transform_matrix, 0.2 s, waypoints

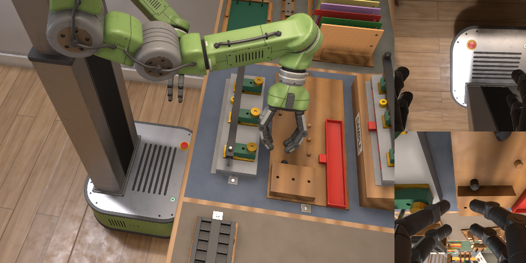R 461 -228 907, -2 -57 -82, 100 0 -2, 24, tips 19 -20 147, 18 20 146, -18 20 147, -18 -20 147. L 126 180 603, 0 0 -100, 0 -100 0, 126, tips 18 74 147, 18 -74 147, -18 -74 147, -18 74 147. Base. Camera 357 -750 1692, -10 55 -83, 99 17 -1
right matrix: -0.009 1.000 -0.016 0.461 0.824 -0.001 -0.567 -0.228 -0.567 -0.019 -0.823 0.907; gripper: 0.024; thumb: 0.019 -0.020 0.147; index: 0.018 0.020 0.146; middle: -0.018 0.020 0.147; ring: -0.018 -0.020 0.147
left matrix: 1.000 0.000 -0.002 0.126 0.000 -1.000 0.000 0.180 -0.002 0.000 -1.000 0.603; gripper: 0.126; thumb: 0.018 0.074 0.147; index: 0.018 -0.074 0.147; middle: -0.018 -0.074 0.147; ring: -0.018 0.074 0.147
base: 0.000 0.000 0.000

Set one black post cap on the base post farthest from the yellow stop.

right matrix: -0.004 1.000 -0.010 0.483 0.754 -0.003 -0.657 -0.246 -0.657 -0.010 -0.754 0.889; thumb: 0.019 -0.020 0.146
left matrix: 1.000 0.000 -0.001 0.126 0.000 -1.000 0.000 0.179 -0.001 0.000 -1.000 0.602
